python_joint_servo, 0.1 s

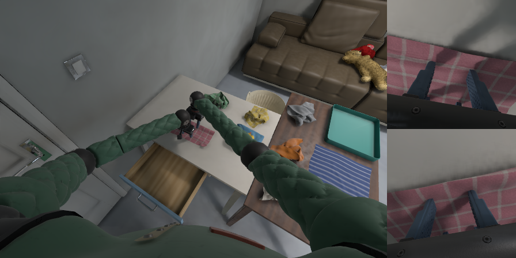R joints 42 -1 -47 48 -142 87 58, 835 78 784, -18 8 -98, -41 -91 0, 51. L joints 34 29 -62 85 38 -71 25, 756 112 785, 18 -8 -98, 41 91 0, 49. Torso joints 939. Base. Head 6 53. Camera 140 11 1689, 59 6 -81, 10 -100 0
right.servo_j([0.731, -0.023, -0.822, 0.839, -2.477, 1.517, 1.008])
right.gripper.move(0.051)
left.servo_j([0.595, 0.498, -1.074, 1.490, 0.669, -1.246, 0.429])
left.gripper.move(0.049)
torso.move(0.939)
base.move(0.000, 0.000, 0.000)
head.move(0.099, 0.929)

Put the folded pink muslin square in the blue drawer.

right.servo_j([0.731, -0.026, -0.824, 0.828, -2.477, 1.507, 1.004])
left.servo_j([0.592, 0.494, -1.075, 1.479, 0.667, -1.238, 0.426])
